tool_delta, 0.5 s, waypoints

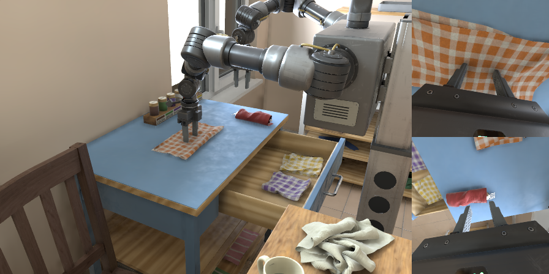R 153 462 1507, 0 100 0, -87 0 50, 40. L -66 612 1305, 0 100 0, 49 0 87, 59. Base. Camera 1385, 0 43 90, 100 1 0

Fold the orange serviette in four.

R500501501500500500500 L500500503500500500495 B500500500
